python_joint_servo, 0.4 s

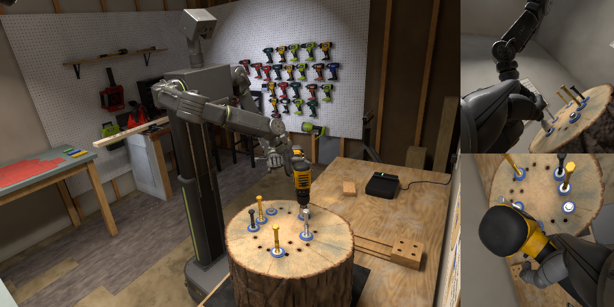R joints 91 20 -117 84 -121 48 45, 649 -41 1095, 81 44 -38, -20 -41 -89, 6, tips 29 27 94, 20 54 86, 4 36 75, -8 30 70, -24 43 68. L joints 7 21 -41 98 -47 7 67, 482 -37 1040, 55 -60 -57, -38 43 -82, 0, tips 29 -55 86, 17 -35 54, 5 -34 54, -8 -32 49, -18 -31 46. Torso joints 922. Base. Camera 1113 -817 1566, -69 62 -38, 70 71 -12
right.servo_j([1.592, 0.344, -2.041, 1.467, -2.114, 0.830, 0.790])
right.gripper.move(0.006)
right.move_thumb(0.029, 0.027, 0.094)
right.move_index(0.020, 0.054, 0.086)
right.move_middle(0.004, 0.036, 0.075)
right.move_ring(-0.008, 0.030, 0.070)
right.move_little(-0.024, 0.043, 0.068)
left.servo_j([0.118, 0.370, -0.715, 1.717, -0.823, 0.129, 1.169])
left.gripper.move(0.000)
left.move_thumb(0.029, -0.055, 0.086)
left.move_index(0.017, -0.035, 0.054)
left.move_middle(0.005, -0.034, 0.054)
left.move_ring(-0.008, -0.032, 0.049)
left.move_little(-0.018, -0.031, 0.046)
torso.move(0.922)
base.move(0.000, 0.000, 0.000)

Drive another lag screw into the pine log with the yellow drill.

right.servo_j([1.605, 0.355, -2.035, 1.484, -2.078, 0.845, 0.778])
right.gripper.move(0.000)
right.move_thumb(0.025, 0.069, 0.073)
right.move_index(0.015, 0.038, 0.044)
right.move_middle(0.003, 0.036, 0.042)
right.move_ring(-0.009, 0.034, 0.039)
right.move_little(-0.019, 0.034, 0.038)
left.servo_j([0.120, 0.375, -0.712, 1.715, -0.815, 0.143, 1.176])
left.move_ring(-0.008, -0.032, 0.050)
left.move_little(-0.018, -0.032, 0.046)
